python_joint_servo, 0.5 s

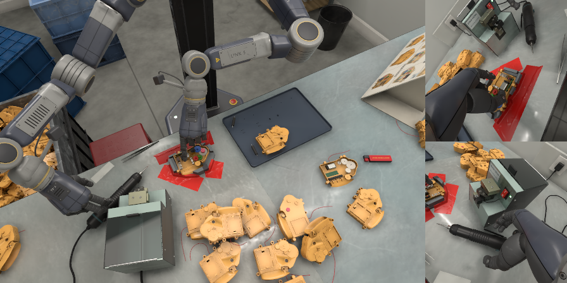R joints 49 68 -36 38 68 -93 -47, 562 -435 82, -23 20 -95, 85 51 -10, 60, tips 15 10 124, 23 84 125, 6 85 125, -10 40 66, -21 39 60. L joints -4 72 -88 83 39 -74 67, 463 -153 56, -1 1 -100, -91 41 1, 7, tips 30 -53 117, 23 -109 123, 6 -41 67, -10 -38 60, -22 -38 55. Torso joints 489. Base. Camera 883 -178 738, -50 11 -86, 28 96 -4
right.servo_j([0.847, 1.187, -0.625, 0.665, 1.183, -1.629, -0.828])
right.gripper.move(0.060)
right.move_thumb(0.015, 0.010, 0.124)
right.move_index(0.023, 0.084, 0.125)
right.move_middle(0.006, 0.085, 0.125)
right.move_ring(-0.010, 0.040, 0.066)
right.move_little(-0.021, 0.039, 0.060)
left.servo_j([-0.073, 1.263, -1.528, 1.451, 0.675, -1.295, 1.172])
left.gripper.move(0.007)
left.move_thumb(0.030, -0.053, 0.117)
left.move_index(0.023, -0.109, 0.123)
left.move_middle(0.006, -0.041, 0.067)
left.move_ring(-0.010, -0.038, 0.060)
left.move_little(-0.022, -0.038, 0.055)
torso.move(0.489)
base.move(0.000, 0.000, 0.000)

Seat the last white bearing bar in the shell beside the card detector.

right.move_index(0.024, 0.085, 0.125)
right.move_little(-0.021, 0.040, 0.059)
left.gripper.move(0.072)
left.move_thumb(0.015, 0.012, 0.123)
left.move_index(0.015, -0.105, 0.124)
left.move_middle(0.007, -0.044, 0.074)
left.move_ring(-0.010, -0.040, 0.066)
left.move_little(-0.022, -0.039, 0.059)
